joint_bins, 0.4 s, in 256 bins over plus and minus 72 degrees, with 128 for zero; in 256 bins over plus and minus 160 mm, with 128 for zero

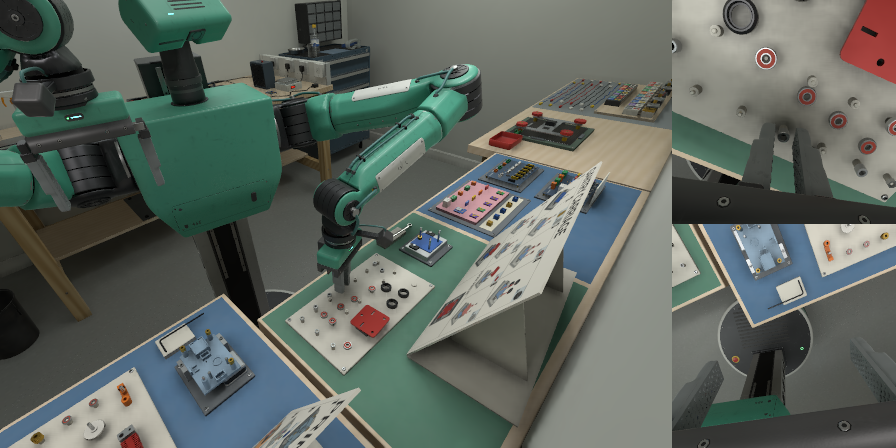R joints 125 46 -79 122 -49 106 -96, 363 -178 341, 0 0 -100, 0 -100 0, 110. L joints 108 40 -115 127 93 -71 114, 438 147 29, 0 0 -100, 50 -86 0, 16. Torso joints 556. Camera 891 -115 556, -71 40 -58, 52 85 -5

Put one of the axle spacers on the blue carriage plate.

128 128 128 128 128 128 128 255 128 128 128 128 128 128 128 1 128
